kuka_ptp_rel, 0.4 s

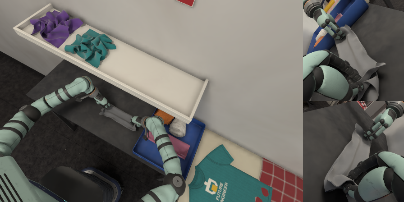R joints 74 47 -72 78 128 -56 -39, 554 -85 834, 0 8 -100, 10 99 8, 0, tips 14 35 102, 18 48 105, 4 48 104. L joints 54 37 -30 77 112 -91 -28, 557 134 840, 0 -6 -100, -9 99 -6, 0, tips 14 -37 102, 18 -47 105, 4 -47 104. Torso joints 216. Base. Camera 268 -220 1776, 45 11 -89, 46 -88 12

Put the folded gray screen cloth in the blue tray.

R: PTP_REL {A1 4.17, A2 3.03, A3 -2.13, A4 4.53, A5 0.63, A6 -0.49, A7 4.74}
R: GRIP(0.0)
R: SET_thumb({thumb_x 0.3, thumb_y 1.0, thumb_z 0.1})
R: SET_middle({middle_x -0.1, middle_y -1.1, middle_z -0.4})
L: PTP_REL {A1 1.10, A2 2.65, A3 -0.28, A4 4.37, A5 2.23, A6 -1.65, A7 4.78}
